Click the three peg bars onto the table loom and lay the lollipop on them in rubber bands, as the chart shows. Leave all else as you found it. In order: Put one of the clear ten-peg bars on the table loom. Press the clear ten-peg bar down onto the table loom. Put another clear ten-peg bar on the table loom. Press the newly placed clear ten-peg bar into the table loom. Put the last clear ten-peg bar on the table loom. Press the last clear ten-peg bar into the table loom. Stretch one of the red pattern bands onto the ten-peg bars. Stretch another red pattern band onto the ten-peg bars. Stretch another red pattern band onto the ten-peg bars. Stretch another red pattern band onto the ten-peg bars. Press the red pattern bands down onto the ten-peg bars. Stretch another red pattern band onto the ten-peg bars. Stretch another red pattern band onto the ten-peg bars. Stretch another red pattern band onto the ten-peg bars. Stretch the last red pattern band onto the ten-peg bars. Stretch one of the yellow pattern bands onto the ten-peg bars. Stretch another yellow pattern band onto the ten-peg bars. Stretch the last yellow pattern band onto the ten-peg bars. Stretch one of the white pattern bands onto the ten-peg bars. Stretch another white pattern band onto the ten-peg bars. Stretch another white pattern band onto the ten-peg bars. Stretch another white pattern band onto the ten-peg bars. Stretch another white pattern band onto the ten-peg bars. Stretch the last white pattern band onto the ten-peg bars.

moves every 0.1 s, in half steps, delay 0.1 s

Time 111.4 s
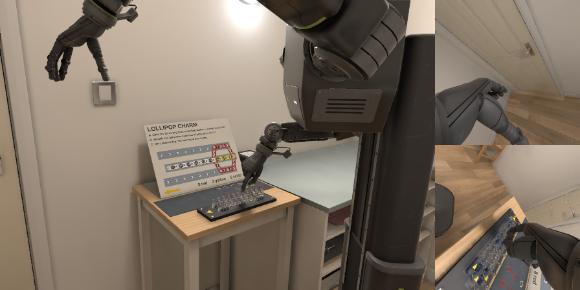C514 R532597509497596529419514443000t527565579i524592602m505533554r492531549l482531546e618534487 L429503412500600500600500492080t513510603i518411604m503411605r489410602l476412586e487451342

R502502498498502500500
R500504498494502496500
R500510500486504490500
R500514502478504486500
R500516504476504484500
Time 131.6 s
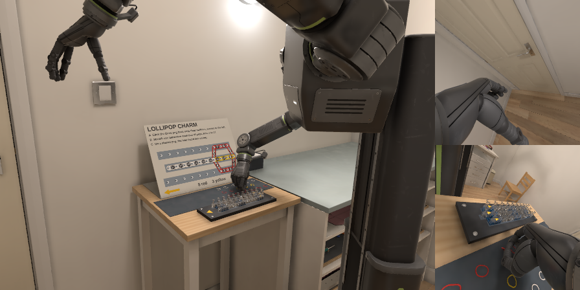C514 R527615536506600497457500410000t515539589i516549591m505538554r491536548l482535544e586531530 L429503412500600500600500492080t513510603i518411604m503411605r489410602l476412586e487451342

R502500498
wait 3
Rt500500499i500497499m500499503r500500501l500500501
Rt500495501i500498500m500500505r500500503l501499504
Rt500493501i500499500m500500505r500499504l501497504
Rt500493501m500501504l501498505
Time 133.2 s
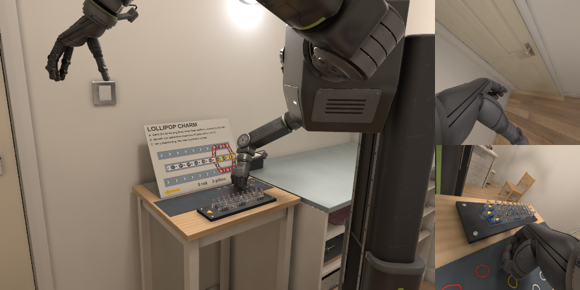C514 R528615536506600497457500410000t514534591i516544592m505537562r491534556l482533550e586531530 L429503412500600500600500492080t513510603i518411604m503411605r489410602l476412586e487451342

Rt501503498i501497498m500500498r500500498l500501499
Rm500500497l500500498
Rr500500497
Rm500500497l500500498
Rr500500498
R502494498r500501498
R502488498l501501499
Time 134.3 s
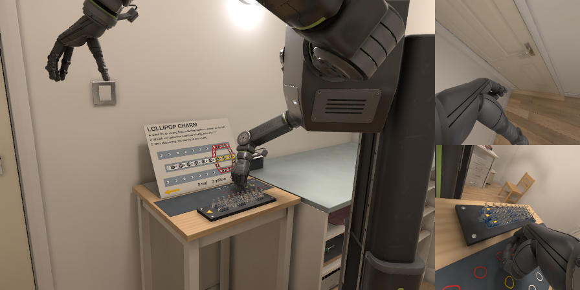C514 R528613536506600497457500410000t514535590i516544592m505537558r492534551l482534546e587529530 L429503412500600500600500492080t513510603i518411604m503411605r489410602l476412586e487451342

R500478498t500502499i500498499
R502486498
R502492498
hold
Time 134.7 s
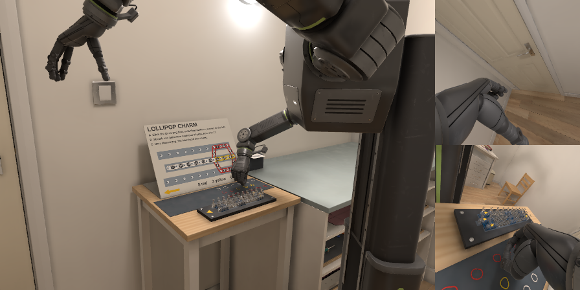C514 R527609536506600497457500410000t514535590i516544592m505537558r492534551l482534546e588527532 L429503412500600500600500492080t513510603i518411604m503411605r489410602l476412586e487451342

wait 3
Rt500501499
hold
Rt501501499
hold
hold
R502500502500498500500i500499499
R502504504500496500500t500499500i500502500m500500501r500500501l500500501
R504506508500492500500t500494500i500506500m500499503r500499502l500499502
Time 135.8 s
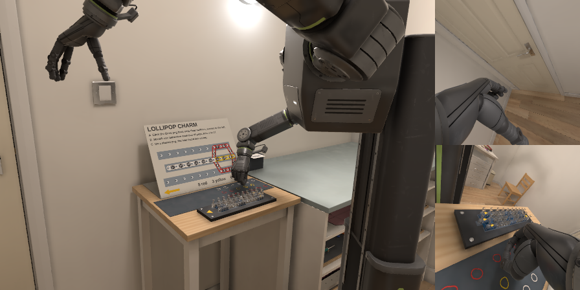C514 R528609536506600497458500409000t515534590i516544591m505537558r492534551l482534546e588526532 L429503412500600500600500492080t513510603i518411604m503411605r489410602l476412586e487451342

R504508510500490500500t500492500i499509500r500499503l500499503e480496510
R504508510500490500500m500500504e480492514
R502506508r500500502e482488514
R502502504500496500500i500501500l500500501
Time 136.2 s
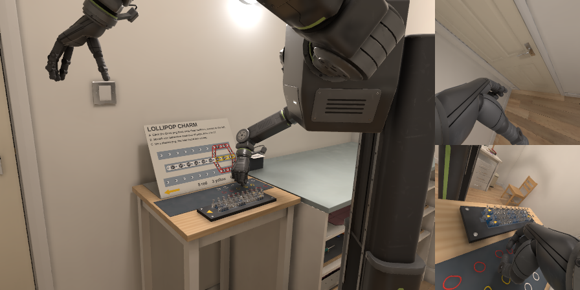C514 R528611538507600497462500407005t515527590i515552591m505536561r492533554l482533549e585526533 L429503412500600500600500492080t513510603i518411604m503411605r489410602l476412586e487451342

Rr500500501
Ri500499500
hold
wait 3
R502508496t500502500i500498500
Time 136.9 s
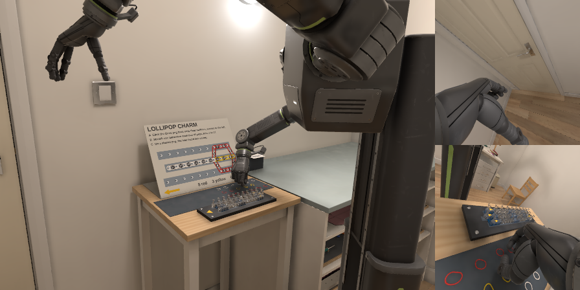C514 R528611538507600497464500407006t515526590i515552592m505536562r492533555l482533550e584525534 L429503412500600500600500492080t513510603i518411604m503411605r489410602l476412586e487451342

R502520492i500497499m500500499
R502528492i500498500m499500500
R502530492t500499500
R502526494t500502499i500497499m500500499r500500499l500500499
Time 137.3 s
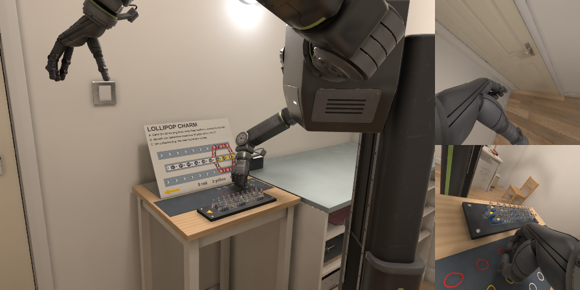C514 R528614537507600497464500407003t515528590i515550591m505536562r492533555l482533550e583527533 L429503412500600500600500492080t513510603i518411604m503411605r489410602l476412586e487451342

R502520496t500500501i500500501m500501500r500500501l501500500
R502512498t500502500i500498499r500501500
R502506498t500501501i500500501m500500501r500500501l500500501
Rt500501499i500498499
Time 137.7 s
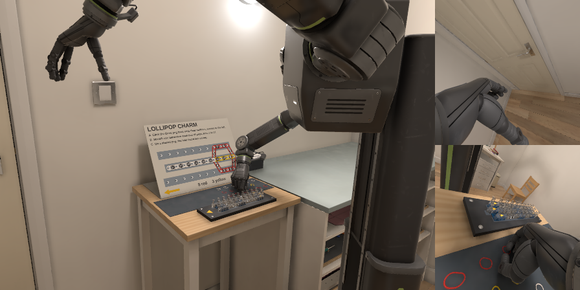C514 R528618537507600497464500407002t515528590i515549591m505537562r492534555l482533550e582530532 L429503412500600500600500492080t513510603i518411604m503411605r489410602l476412586e487451342

Rt500503498i500496498m500500498r500500498l500500498
Rt500501500i500499500m500500501r500500499l501500500
R502500500t500503499i500498499m500500499l500500499
Rt500501501i500501501m500500501r500500501l500500501
Rt500503501
Rt500503501
Rt500503501
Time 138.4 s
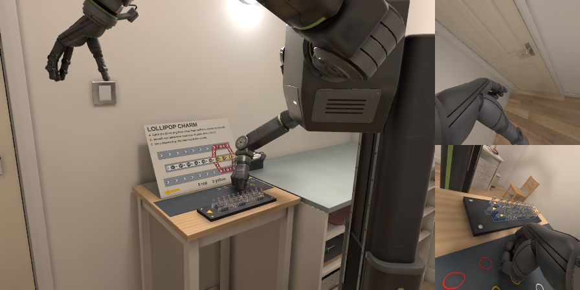C514 R528618537507600497464500407000t515532590i515549591m505536562r492534555l482533550e581530532 L429503412500600500600500492080t513510603i518411604m503411605r489410602l476412586e487451342

Rt500504500
hold
Rt500504500
Rt500503500
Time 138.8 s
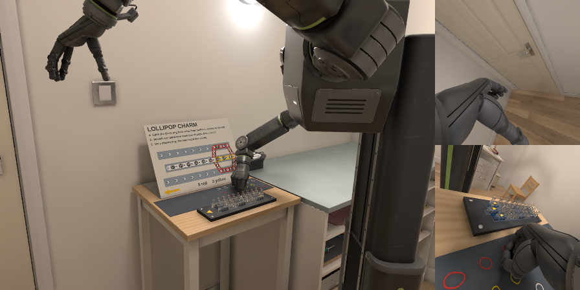C514 R528618537507600497464500407000t515536590i515549591m505536562r492534555l482533550e581530532 L429503412500600500600500492080t513510603i518411604m503411605r489410602l476412586e487451342

Rt500504500
Rt500500499i500499500
Rt500503498i500496499m500500499r500500498l500500499
Rm500500497l501500498
Ri501495499r500500497
Rm500500497l501500498
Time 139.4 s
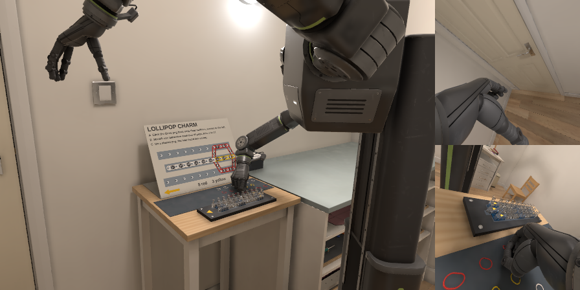C514 R528618537507600497464500407000t515539590i515549591m505537560r492534554l482533549e582530532 L429503412500600500600500492080t513510603i518411604m503411605r489410602l476412586e487451342

Rm500500497r500500498l500500498
Rr500500498l500500498
Rt500503498m500500497r500500498l500500498
Rr500500498
Rr500501498l500501498
R504498500m500501499
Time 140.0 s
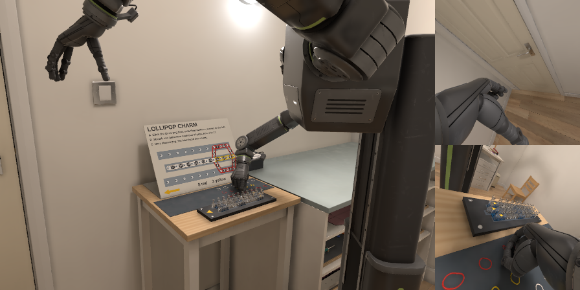C514 R528618537507600497464500407000t515539590i516548591m505537556r492534551l482533546e581530532 L429503412500600500600500492080t513510603i518411604m503411605r489410602l476412586e487451342

R504492498m500501499
R502488496r500501499l500501499
R500484492
R498484488
R496486486
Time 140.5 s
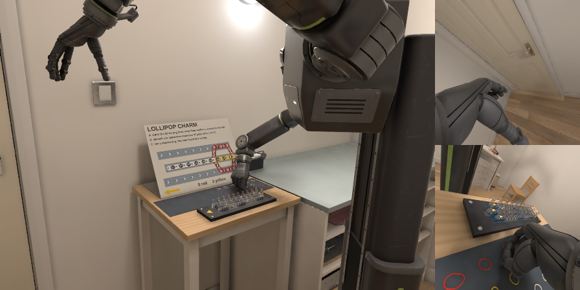C514 R528617537507600497464500407000t515539590i516548592m505538554r492535548l482534544e582529532 L429503412500600500600500492080t513510603i518411604m503411605r489410602l476412586e487451342

R496490486
R496492486
R498498488
R498502492
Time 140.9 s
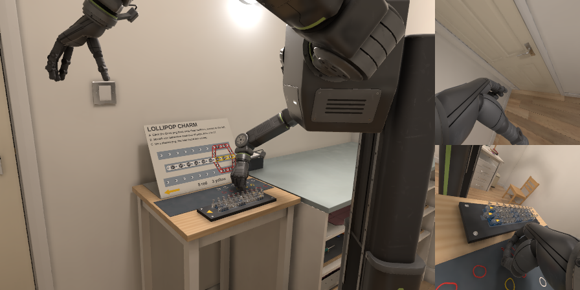C514 R527615535507600497464500407000t515539590i516548592m505538554r492535548l482535544e583528533 L429503412500600500600500492080t513510603i518411604m503411605r489410602l476412586e487451342

R500506494
hold
hold
R502498498
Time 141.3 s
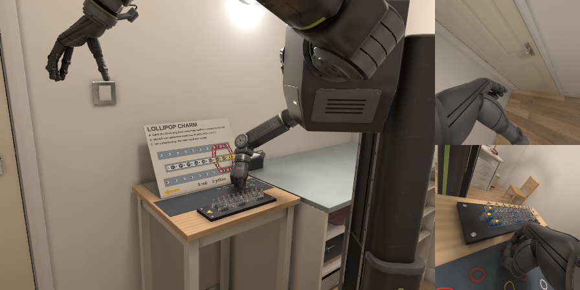C514 R527615534507600497464500407000t515539590i516548592m505538554r492535548l482535544e583529532 L429503412500600500600500492080t513510603i518411604m503411605r489410602l476412586e487451342

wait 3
Rt500501499i500497499m500499502r500500501l500500501
Rt500496500i500499500m500499506r500500503l500499503
Rt500493500m500499507r500499506l501498506
Rt500493500m500499504r500499506l500499505
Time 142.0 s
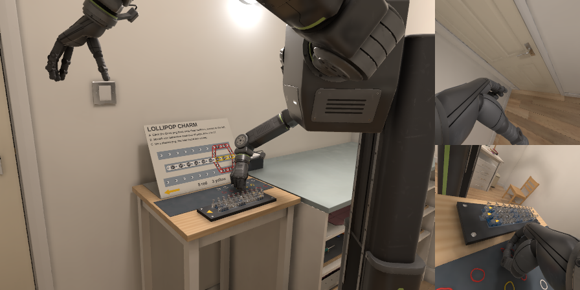C514 R527615534507600497464500407000t515537590i516547592m505536558r492535550l482534545e583529532 L429503412500600500600500492080t513510603i518411604m503411605r489410602l476412586e487451342

Rm500500502l500499503
Rt500498500m500500502l500500502
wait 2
Rt500503500i500497500
Rt499505500i500495500
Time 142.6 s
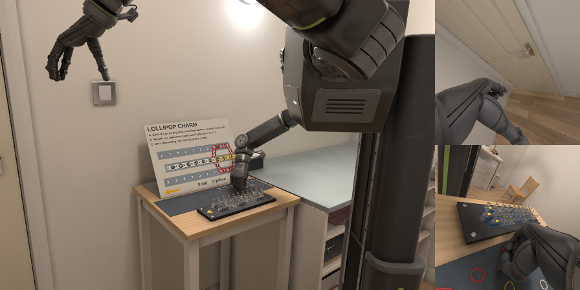C514 R527615534507600497464500407000t515531590i516547592m505536562r492534555l482533550e583529532 L429503412500600500600500492080t513510603i518411604m503411605r489410602l476412586e487451342

hold
Rt500504500i501495499
Rt500505500i501495498
hold
Rt500502498i501497498l500500499
Rt500505496i501493495m500500498r500500499l500500498
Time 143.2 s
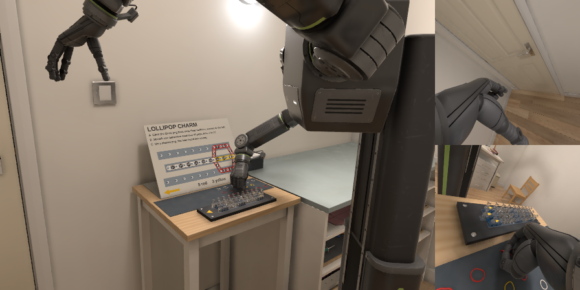C514 R527615534507600497464500407000t515534592i516544593m505536562r492534555l482533550e583529532 L429503412500600500600500492080t513510603i518411604m503411605r489410602l476412586e487451342

Rt500507495i501492494m500500497r500500497
R502496498l501500498
R502492498i501493496m500500497l501500498
R502484498m500500497r499500498
R502478498r499500498l500500498
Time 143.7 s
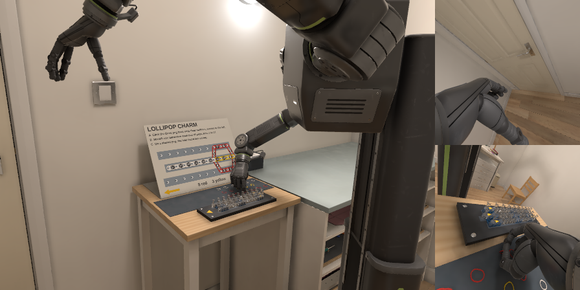C514 R527615534507600497464500407000t516535591i519543592m505536559r492534552l483533548e583529532 L429503412500600500600500492080t513510603i518411604m503411605r489410602l476412586e487451342

R502472498m500500497r500500498l500500498
R502472498r500500498
R502474498m500500497r500500498l500500498
R502482498r500500498
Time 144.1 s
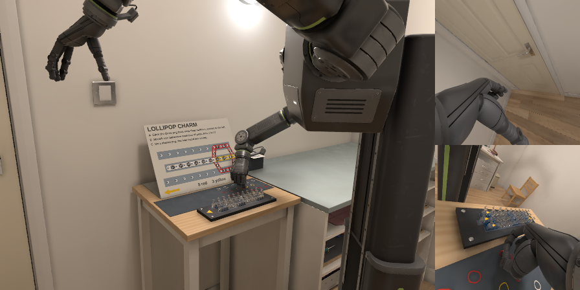C514 R527611534507600497464500407000t515535591i519543592m505536556r492534550l482533546e585526533 L429503412500600500600500492080t513510603i518411604m503411605r489410602l476412586e487451342

Rm500501498r500501498l500501498
hold
hold
Rm500501499r500501499l500501499
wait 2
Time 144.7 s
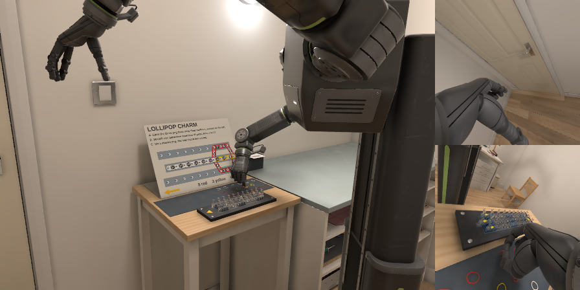C514 R527609534507600497464500407000t515535591i519543592m505538553r492535547l482535543e586525534 L429503412500600500600500492080t513510603i518411604m503411605r489410602l476412586e487451342

Rr499501499
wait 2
R500506494
R498514490
R496520486e490510498
R498522486
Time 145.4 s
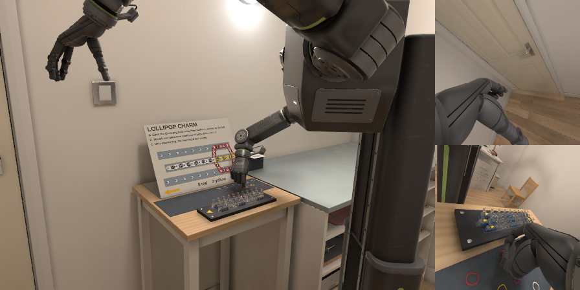C514 R526611533507600497464500407000t515535591i519543592m505538553r491536547l482535543e585525533 L429503412500600500600500492080t513510603i518411604m503411605r489410602l476412586e487451342

R500520494
R504518502
R506514508
R506512512
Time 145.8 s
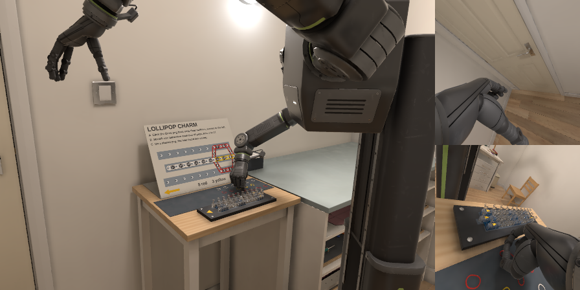C514 R526614532507600497464500407000t515535591i519543592m505538553r491536547l482535543e584527533 L429503412500600500600500492080t513510603i518411604m503411605r489410602l476412586e487451342

R506510512
R506510510
hold
hold
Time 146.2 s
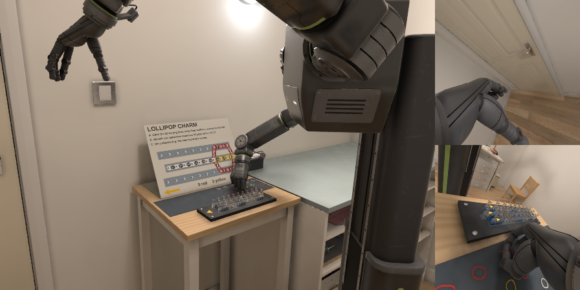C514 R527616534507600497464500407000t515535591i519543592m505538553r491536547l482535543e583529532 L429503412500600500600500492080t513510603i518411604m503411605r489410602l476412586e487451342

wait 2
Rt500505497i499494496m500500501r500500501l500500501
Rt500500499i498499498m500499504l501499503
Rt499493500i497506500m500501506r500498505l501498506
Rt499492500i496510500m500499508r500498507l500499504
Rt500491500i497510500m500499506
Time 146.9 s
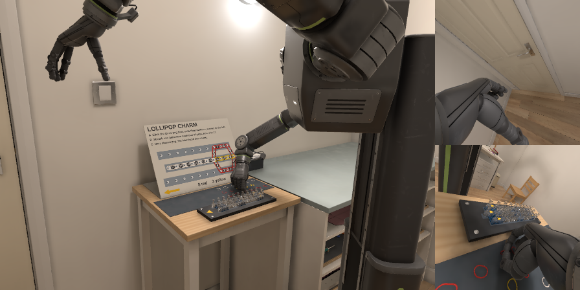C514 R527617535507600497464500407000t514534590i517544592m505537556r491535548l482534545e582529532 L429503412500600500600500492080t513510603i518411604m503411605r489410602l476412586e487451342

Rt500495500i498506500m500499504r500500504l500500501
Rt500498500i499502500l501500501
Ri500499500
Rt500501500i500499500l500500501
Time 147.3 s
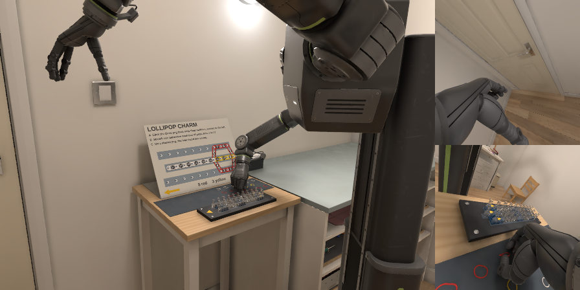C514 R527617535507600497464500407006t514526590i515553592m505537562r491534555l482533549e582529532 L429503412500600500600500492080t513510603i518411604m503411605r489410602l476412586e487451342

Rl500500501
hold
R502496498
R502494498l501500501
R502492498
R502488498
R502480498
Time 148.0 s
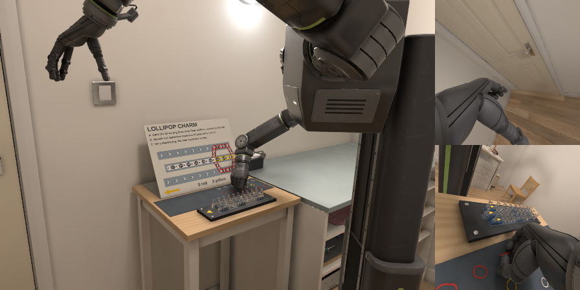C514 R527616535507600497464500407005t514527590i515553592m505537562r491534555l482533550e583529532 L429503412500600500600500492080t513510603i518411604m503411605r489410602l476412586e487451342

R502474502
R502470510
R504476514
R506484518502500502500
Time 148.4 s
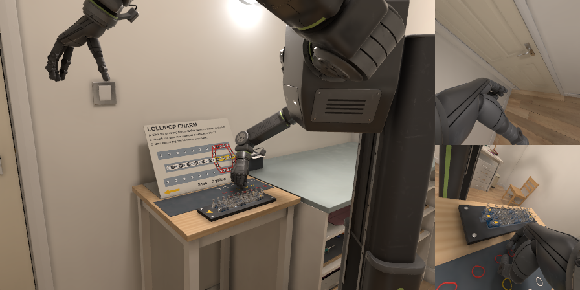C514 R527612536507600497464500407005t514527590i515553592m505537562r491534555l482533550e584526533 L429503412500600500600500492080t513510603i518411604m503411605r489410602l476412586e487451342

R506494514
hold
R502498502500500500500
hold
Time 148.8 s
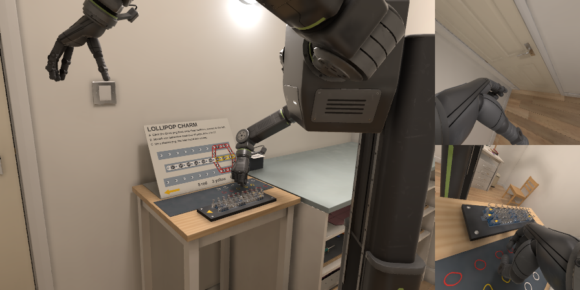C514 R528611538506600498464500407005t514527590i515553592m505537562r491534555l482533550e584525534 L429503412500600500600500492080t513510603i518411604m503411605r489410602l476412586e487451342

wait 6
R502500498500504500500t500501500i500498500
R504500498500508500500t501502499i501497499m500500499l500500499
R504502498500518500500t500501500i500498500m500500501l500499500
R506504498500526500500
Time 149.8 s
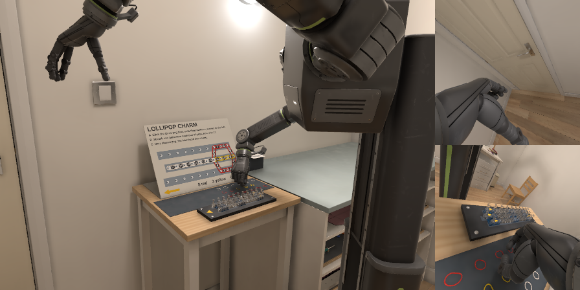C514 R528611538506600497462500408004t514527590i515551592m505537562r491534555l482533550e585525534 L429503412500600500600500492080t513510603i518411604m503411605r489410602l476412586e487451342

R506506498500532500500t500502499i500497499m500500499r500500499l500500499
R506508500500532500500t500500501i500499500m499500500r500499500l500501500
R504510498500530500500t500502499i500497499m500500499
R504512500500524500500t500500501i500500501m500500501r500500501l500500501
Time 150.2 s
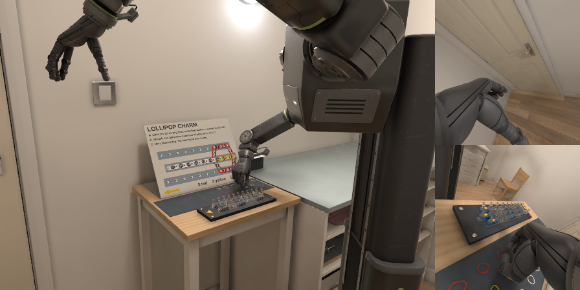C514 R529612538506600496448500415001t515529590i515549591m505537562r491534555l482533549e588526532 L429503412500600500600500492080t513510603i518411604m503411605r489410602l476412586e487451342

R502518498t500501499i500498499
R502524498t501504499i501496499m500500498r500501498l501500498
R502524498502502500500t500501500i500501500m500500501r501500500l501500500
R502520498i500501501m500500501
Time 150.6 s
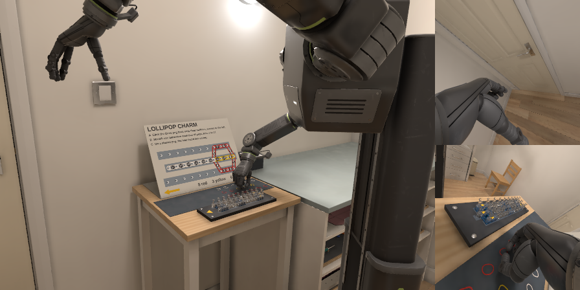C514 R529615538506600495439500421000t515530590i516548591m505536562r491534555l482533550e589528530 L429503412500600500600500492080t513510603i518411604m503411605r489410602l476412586e487451342

Rr500500501e494502500
hold
hold
hold
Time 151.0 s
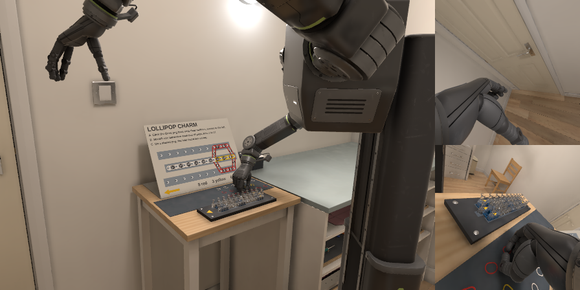C514 R529618538506600496439501421000t515530590i516548592m505536563r492534555l482533550e588529529 L429503412500600500600500492080t513510603i518411604m503411605r489410602l476412586e487451342

hold
Rt500505500i500495500
hold
hold
Rt500504500i501496499
